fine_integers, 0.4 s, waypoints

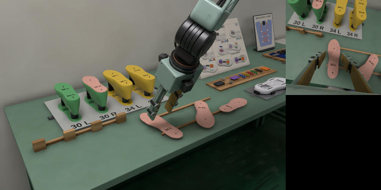R 506 -569 84, -2 -44 -90, -100 -5 4, 70. Camera 1027 97 570, -49 -75 -45, -83 55 0
50639,-56925,8361,20102,-18968,4223,7046

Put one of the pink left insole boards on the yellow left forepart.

49413,-54430,6361,20336,-19234,4056,7046
